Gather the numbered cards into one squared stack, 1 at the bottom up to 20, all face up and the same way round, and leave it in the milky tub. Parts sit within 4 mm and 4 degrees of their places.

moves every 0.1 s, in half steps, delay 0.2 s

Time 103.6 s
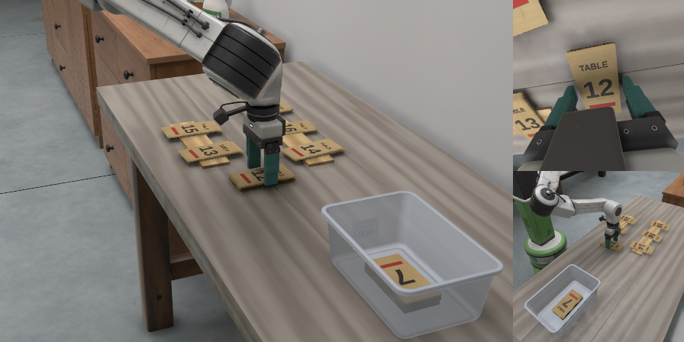C526 R505668595500600500540500408076e496581515

hold
R494490506
R486480514
R471478531
R456482548
R438488566500498500500e524524557
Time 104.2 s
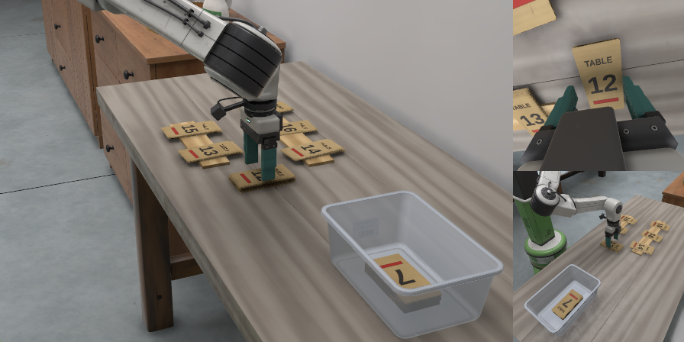C526 R502665599500600500540500408076e497581517

R427494577500496500500
R423498581
R425500581500498500500
R434500568500498500500
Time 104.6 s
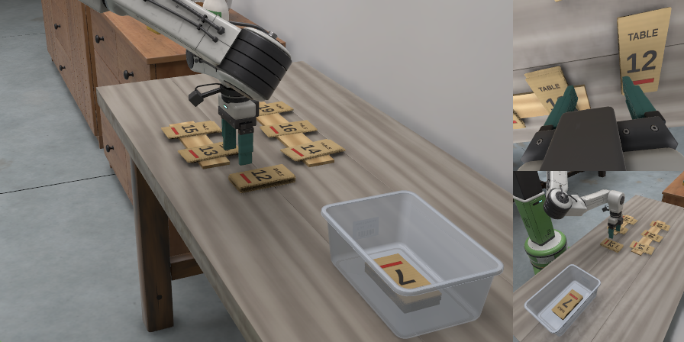C526 R487664614500600500542500409076e501588531

R450500554500498500500e508526566
R467500535
R481500521
R490500508
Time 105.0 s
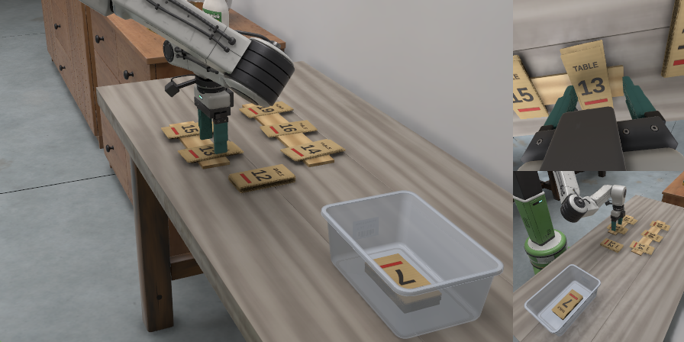C526 R476664626501600500543500410076e503595545

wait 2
R500498500
R500500500
R500512500500498500500
R500522498500496500500
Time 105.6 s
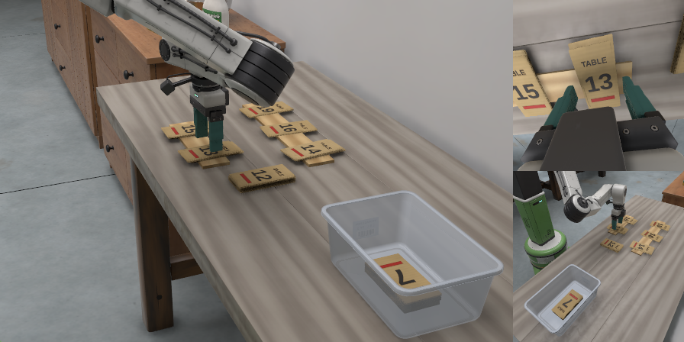C526 R475664627500600500543500410076e503596546

R500522500
R500516500500498500497
R500508500
R500504500
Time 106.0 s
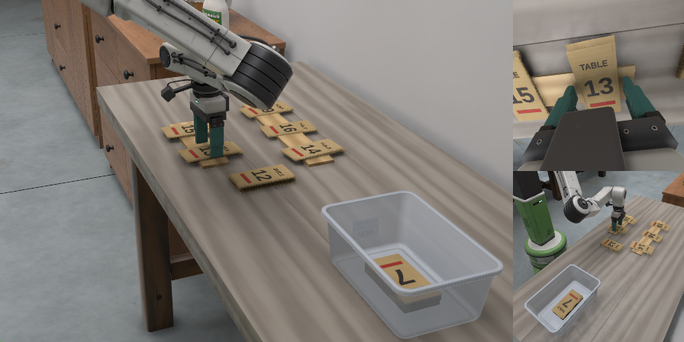C526 R475668627500600500545500411076e502597547

hold
R500500500500500500497
hold
R500498500500500500497
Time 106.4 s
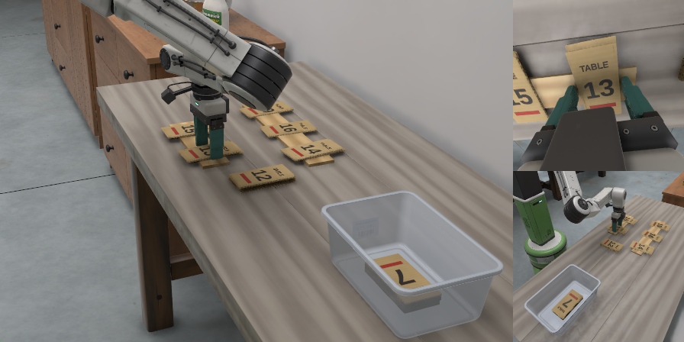C526 R475669627500600500545500411070e502597547

hold
R500500500500500500497
hold
R500500500500500500497
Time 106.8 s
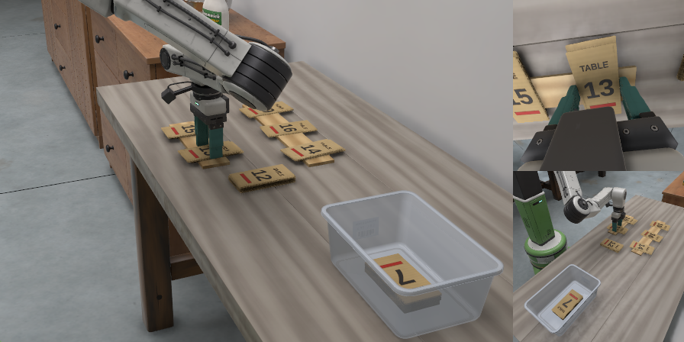C526 R475669627500600500545500411066e502597547

hold
R500498498
R502492496
R508484492
R523482481500502500500
R541484469500504500500
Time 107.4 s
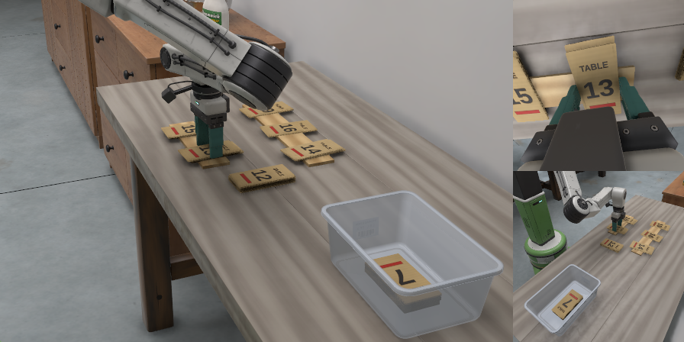C526 R475667626500600500545500411065e502596545

R556488454500506500500e500464444
R566494446500506500500e498460436
R560498448e494466442
R549500458500504500500e492476456
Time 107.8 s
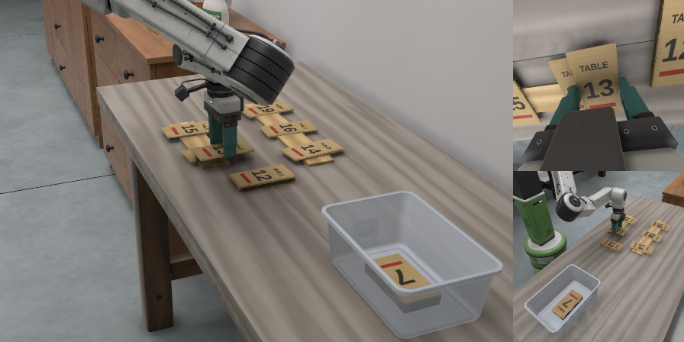C526 R487665617500600500542500409065e502590534

R533498473
R520500485
R508500494
hold
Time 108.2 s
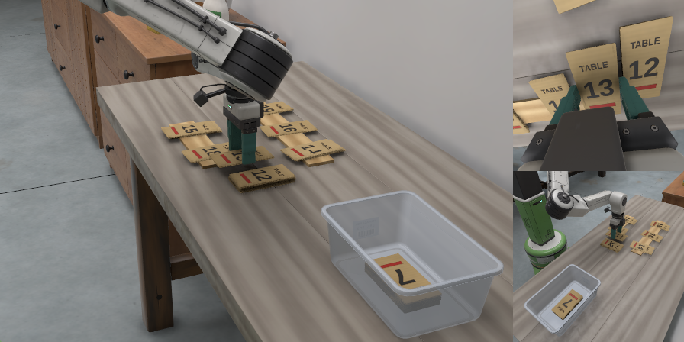C526 R494665611500600500540500408065e501586528

hold
hold
R509498482
R523498461
R536500443
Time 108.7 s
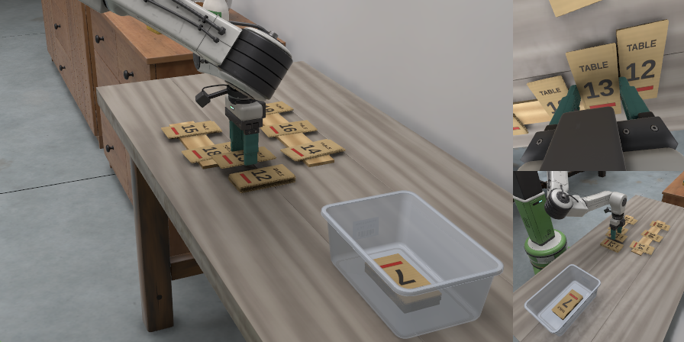C526 R495665610500600500540500408065e501586527

R542502434
R536506445
R521508465e491482476
R510510486e498492492
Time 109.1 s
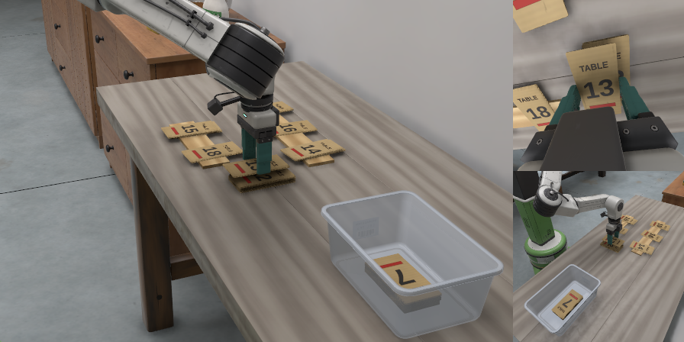C526 R503665598500600500540500408065e497581518

R504510496500500500511
R500508500
hold
hold
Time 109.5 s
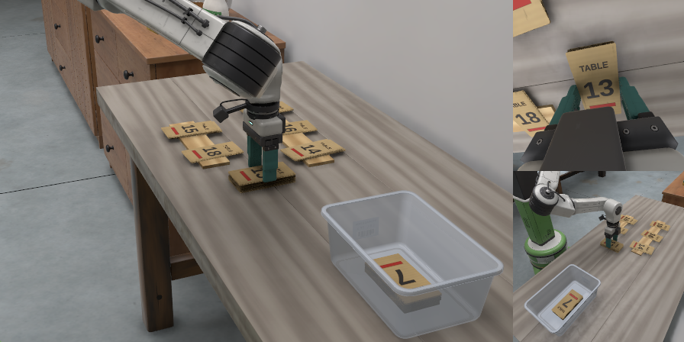C526 R505667595500600500540500408065e496580515

R500500500
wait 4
R504490506
R513480516
R527478533500498500500
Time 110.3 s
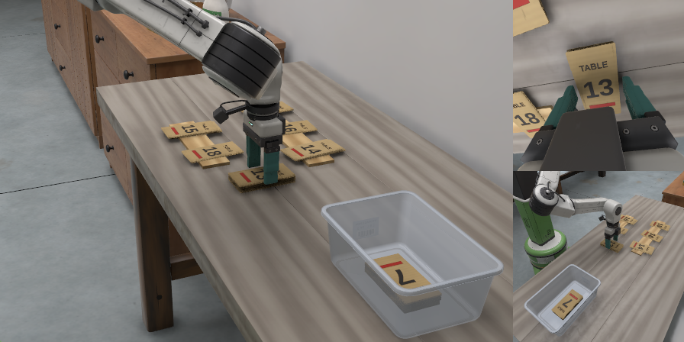C526 R505668595500600500540500408076e496580515

R542482551
R558488570500496500500
R569494584500494500500e547494588
R573498588500494500500e545492598
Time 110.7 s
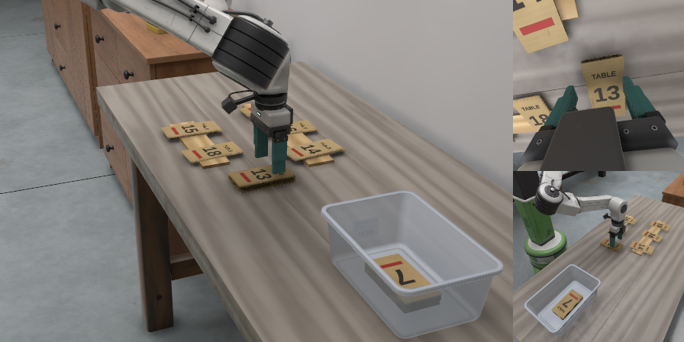C526 R512663604500600500541500409076e502579525

R573500586500494500500
R563500574
R548502558500496500500
R531502537
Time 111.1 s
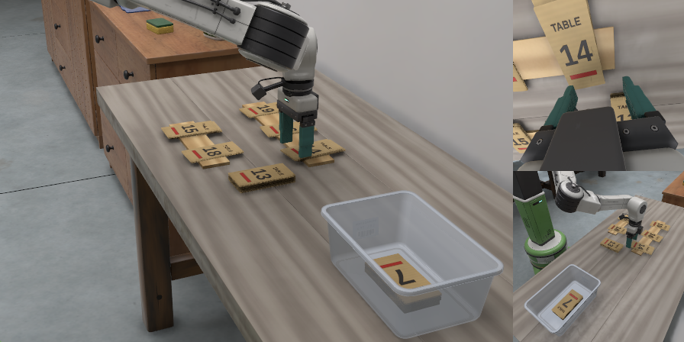C526 R527663622500600500545500411076e510578544

R519502521
R508500510
hold
hold
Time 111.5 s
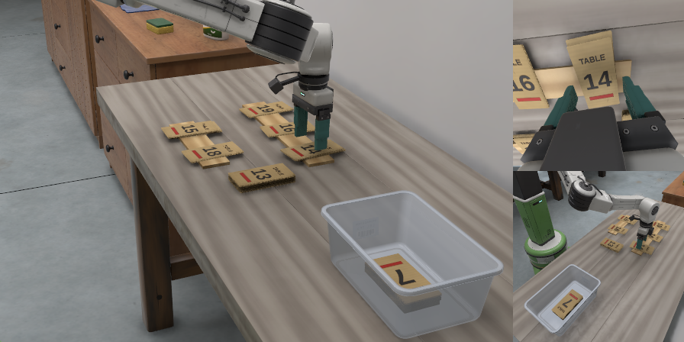C526 R533664629499600499547500411076e511579551

hold
hold
R500512498500498500500
R500524498500496500500
R500524500
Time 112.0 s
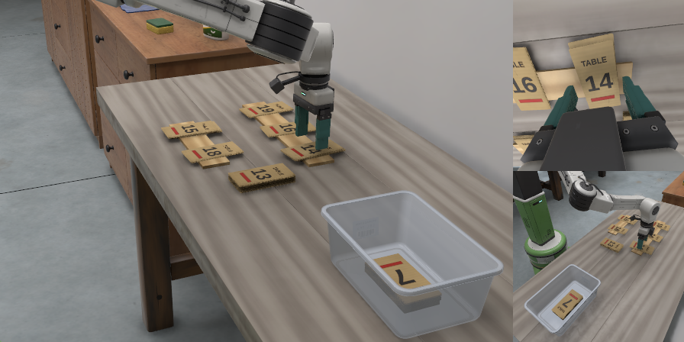C526 R533665629500600500547500412076e511579551

R500516500500500500497e500502504
R500508500
R500504500
hold
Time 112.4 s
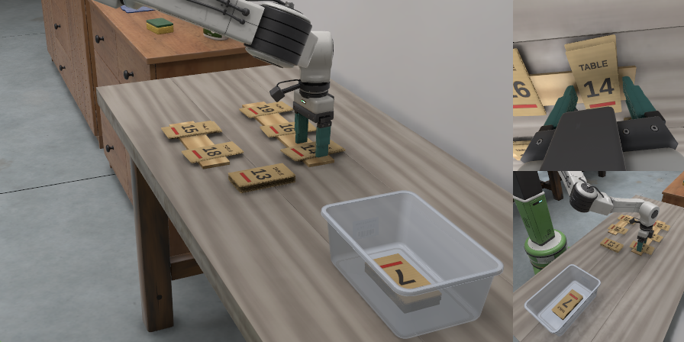C526 R533669629500600500548500412076e511580552

hold
R500498500500500498497
hold
R500498500500500500497
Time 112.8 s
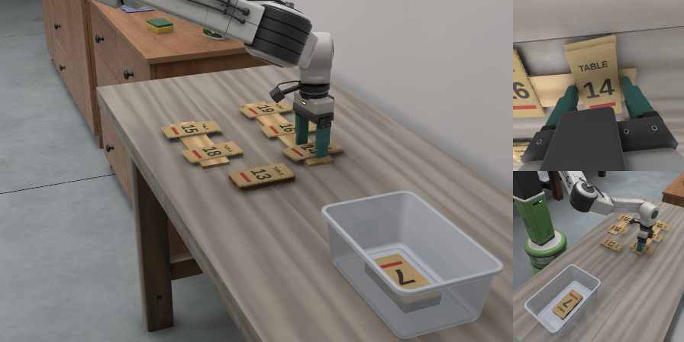C526 R533669629500600500548500412070e510581552

hold
R500500500500500500497
hold
R498500500500500500497
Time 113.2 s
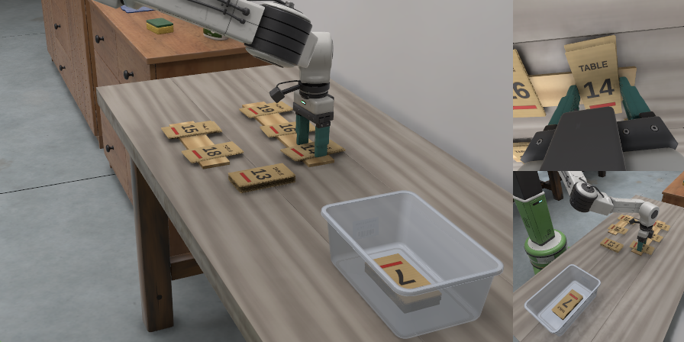C526 R533669629500600500548500412066e510581552

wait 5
R494492496
R488482494
R471478485
R449480476500504500500
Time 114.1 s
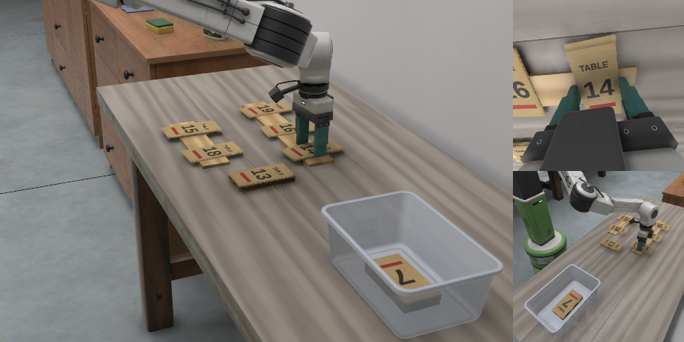C526 R532668629500600500548500412065e510581551

R425488463500506500500e486502446
R410494457500506500500e482504443
R404498453500506500500e478510443
R404500453500506502500e476514447
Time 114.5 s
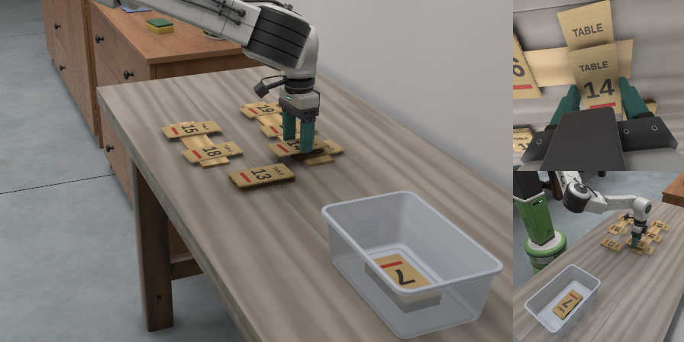C526 R522664624500600500546500411065e509580543

R417500461500506502500e478514457
R435500468
R457500479500502500500
R476500489500502500500
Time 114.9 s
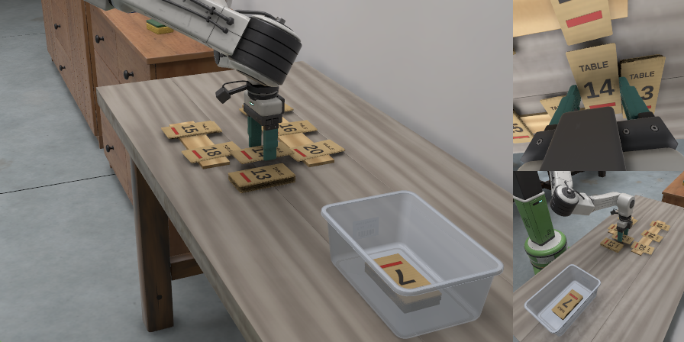C526 R503664615500600500542500409065e504582532

R490500494
hold
hold
hold
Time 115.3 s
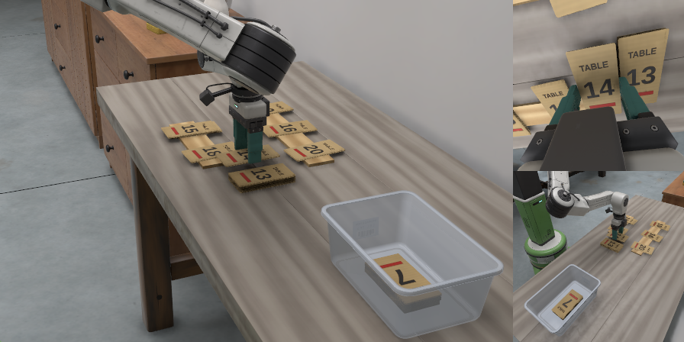C526 R497664611500600500540500408065e502584528

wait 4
R509500482
R519500461
R528500439
R532500429e478468443
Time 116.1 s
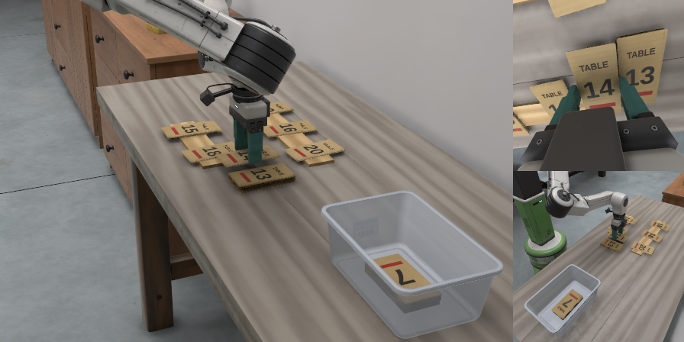C526 R498664610500600500540500409065e502583527

R526504441
R517508463
R507510484
R502510494498500500517
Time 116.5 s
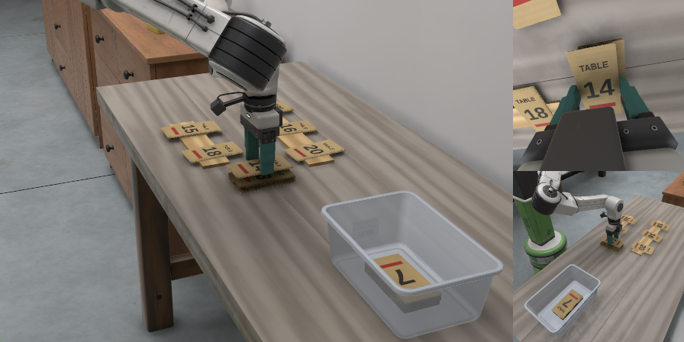C526 R504665597500600500540500408065e498578516

R500508500
hold
hold
hold
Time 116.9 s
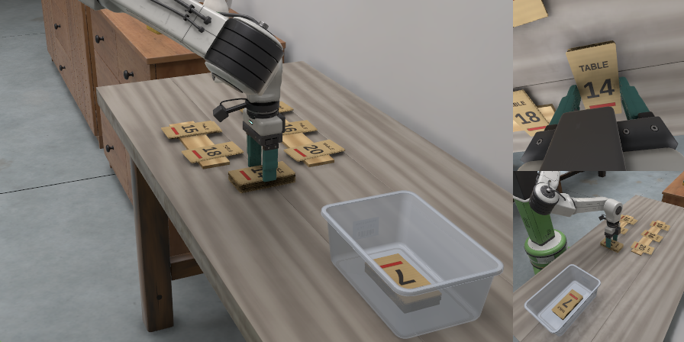C526 R505667595500600499540500409070e497579515

hold
hold
hold
R486510494
R474520491500502500500
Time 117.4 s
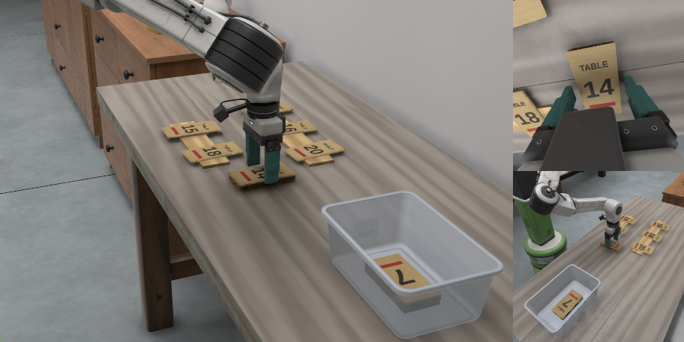C526 R505667595500600499540499409082e497579515

R478522493
R492514496
R500508498
R500504500
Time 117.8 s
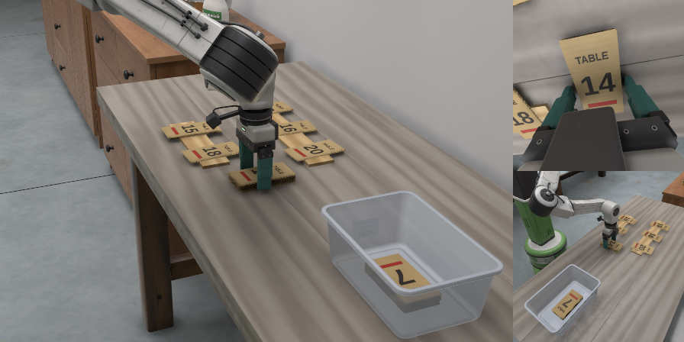C526 R501671594500600500540500408082e495582514

hold
R500500500
R500500500500500500468
hold
R500500500
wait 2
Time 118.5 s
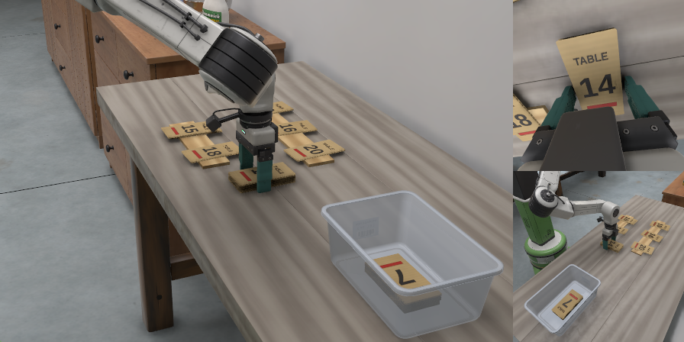C526 R501672594500600499540499408082e494582514

hold
hold
hold
hold
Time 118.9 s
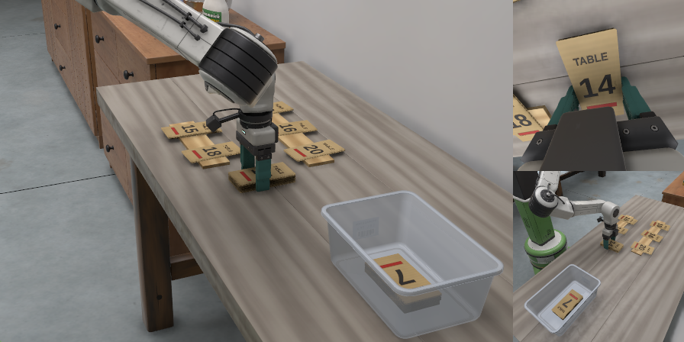C526 R501672594500600499540499408066e494582514

hold
R500490500
R500476500
R500458500
R500442496500502500500e508458488
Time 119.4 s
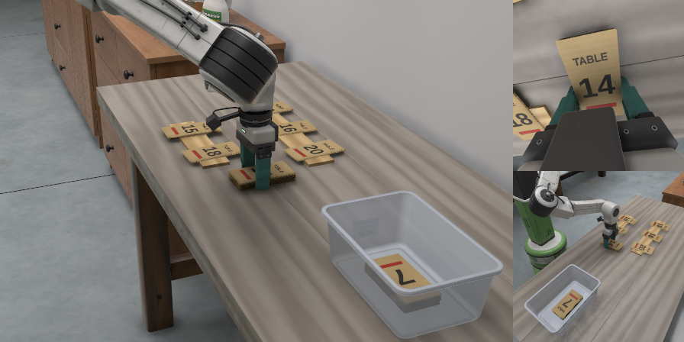C526 R501670594500600500540500408066e494582514

R506422490500514500500
R511412480500526500500
R521416465500534500500
R532426449500536500500
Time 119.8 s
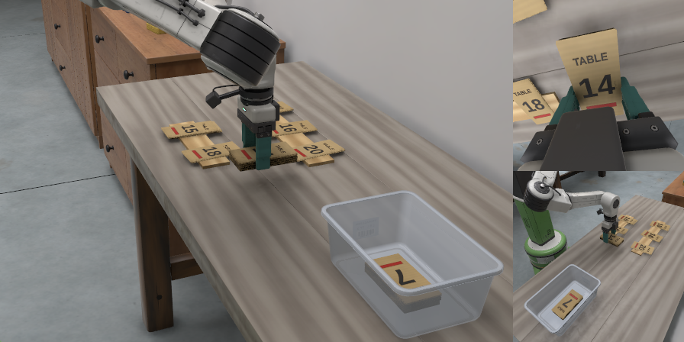C526 R502654592500600500531500405066e495572509

R540446435500538502500e462454447
R545464422500538502500e456458447
R551480418500538500500e452470450
R551492416500536498500
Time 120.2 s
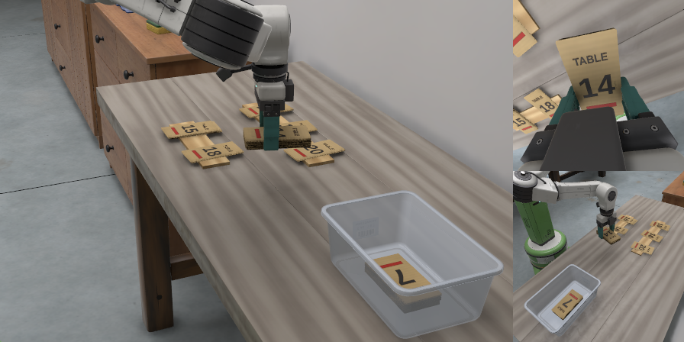C526 R510642578500600500503500400066e487562498

R551498416498536498500
R551500414498538500500
R551500414500538500500e465494475
R551500414500538500500e469494479
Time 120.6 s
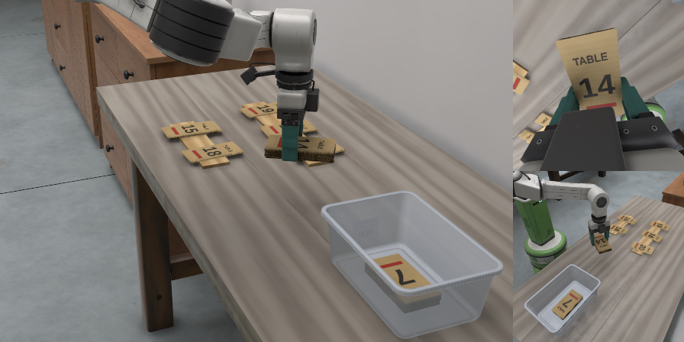C526 R522641561500600500476500403066e478560490

R551498416500538500500e475492483
R551498416500538500500e480496487
R551500416500536498500e482498489
R551500416498536498500
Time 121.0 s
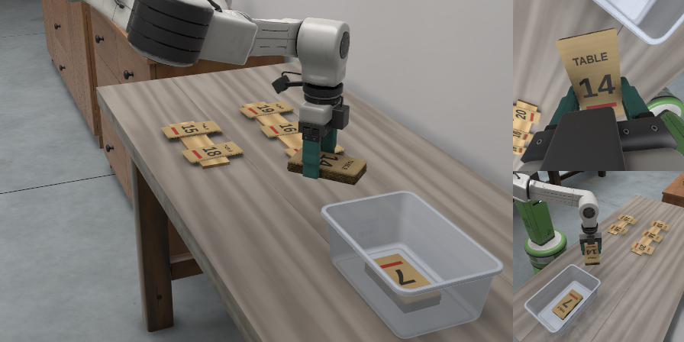C526 R533641542499600500450500414066e472559486

R551500416498538500500
R551498414500538500500
R551498414500538500500e502500502
R551498416500538498500e510498506
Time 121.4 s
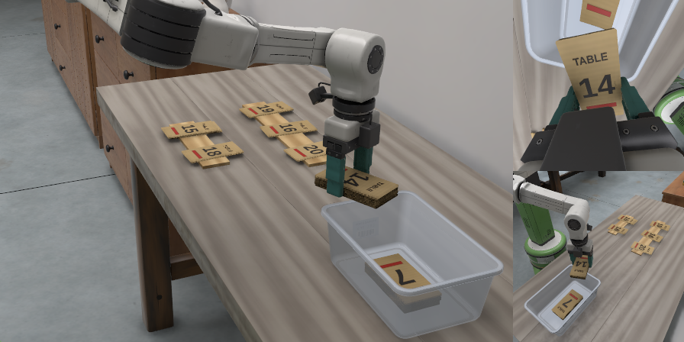C526 R542641527499600500430500428066e471560486

R551498416498536498500e516500509
R549500416498536500500e518504513
R545500426498530500500
R538500441500522500500
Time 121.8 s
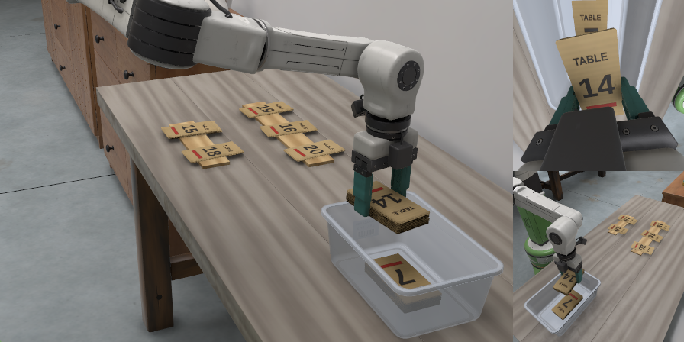C526 R555641506500600500412500453066e474560488

R525498457500512498500
R515498473
R508500488
hold
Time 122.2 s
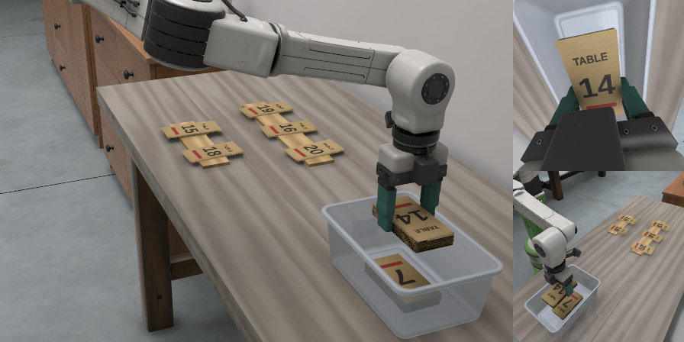C526 R561641497500600500407500463066e477562490

hold
hold
R498516506
R494538514
R493564520e504530508
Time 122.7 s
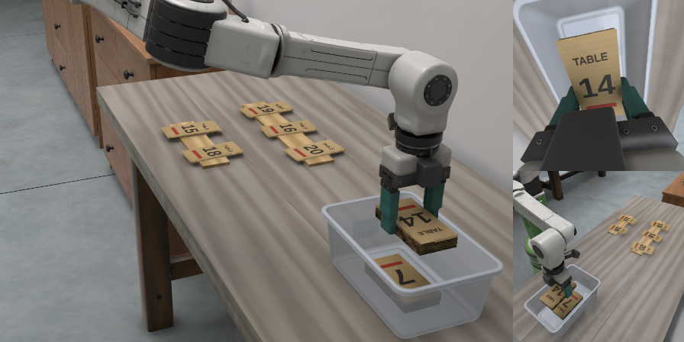C526 R561641496500600500407500463066e478563491

R495576522e508536514
R495574518
R496562510
R498544504
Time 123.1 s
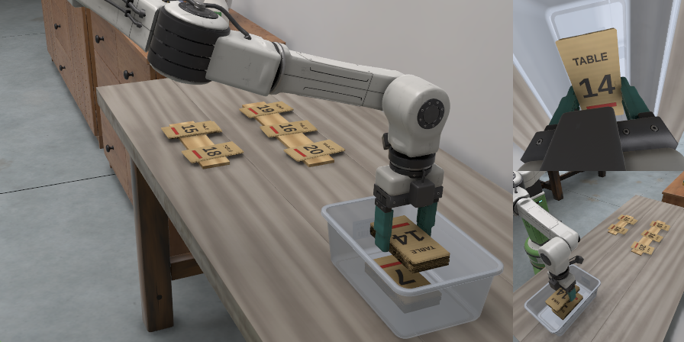C526 R560655501500600500407500463066e479570493

R500530502
R498520502
R498514500500500500510
R500506500
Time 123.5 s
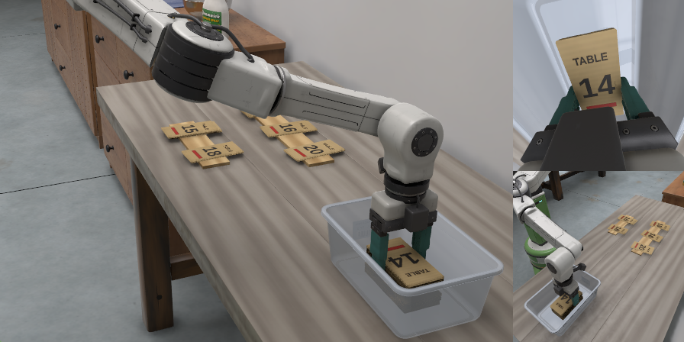C526 R560664501500600500407500463066e479575495

R500502500
hold
hold
hold
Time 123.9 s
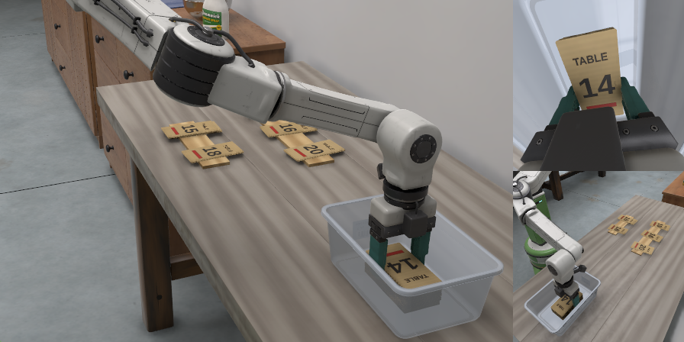C526 R560666502500600500407500463066e479576495

R500500500
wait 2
R500486500
R498470500
R496446502e493464482
